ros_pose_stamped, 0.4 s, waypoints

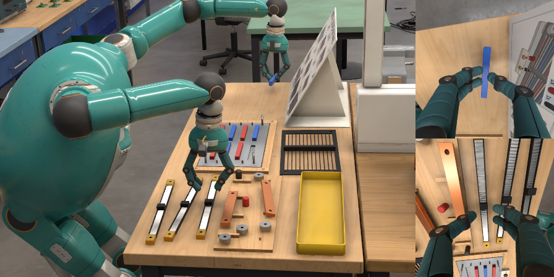R 417 -393 61, -7 1 -100, -100 6 7, 28, tips 0 -24 145, 12 22 147, -12 22 147. L 575 429 55, -6 2 -100, 97 -25 -6, 7, tips 0 13 144, 12 -10 146, -12 -11 146. Base. Camera 575 -1830 779, -10 92 -39, 100 8 -6
right_pose: {position: {x: 0.4172, y: -0.3933, z: 0.0614}, orientation: {x: 0.686, y: -0.727, z: -0.029, w: 0.022}}
right_gripper: {position: 0.0284}
right_thumb: {thumb_x: 0.0000, thumb_y: -0.0236, thumb_z: 0.1454}
right_index: {index_x: 0.0115, index_y: 0.0219, index_z: 0.1468}
right_middle: {middle_x: -0.0115, middle_y: 0.0219, middle_z: 0.1468}
left_pose: {position: {x: 0.5749, y: 0.4287, z: 0.0551}, orientation: {x: -0.791, y: -0.611, z: 0.017, w: 0.024}}
left_gripper: {position: 0.0065}
left_thumb: {thumb_x: 0.0000, thumb_y: 0.0131, thumb_z: 0.1444}
left_index: {index_x: 0.0115, index_y: -0.0105, index_z: 0.1463}
left_middle: {middle_x: -0.0115, middle_y: -0.0106, middle_z: 0.1459}
base: {forward: 0.0000, left: 0.0000, turn_left: 0.000}

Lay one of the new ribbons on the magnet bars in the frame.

right_pose: {position: {x: 0.4172, y: -0.3937, z: 0.0615}, orientation: {x: 0.686, y: -0.727, z: -0.029, w: 0.021}}
right_gripper: {position: 0.0290}
right_thumb: {thumb_x: 0.0000, thumb_y: -0.0239, thumb_z: 0.1454}
right_index: {index_x: 0.0115, index_y: 0.0223, index_z: 0.1469}
right_middle: {middle_x: -0.0115, middle_y: 0.0223, middle_z: 0.1469}
left_pose: {position: {x: 0.5638, y: 0.3317, z: 0.0773}, orientation: {x: -0.781, y: -0.623, z: 0.013, w: 0.033}}
left_gripper: {position: 0.0000}
left_thumb: {thumb_x: 0.0000, thumb_y: -0.0028, thumb_z: 0.1366}
left_index: {index_x: 0.0115, index_y: 0.0018, index_z: 0.1409}
left_middle: {middle_x: -0.0115, middle_y: 0.0024, middle_z: 0.1409}
base: {forward: 0.0001, left: 0.0000, turn_left: 0.000}
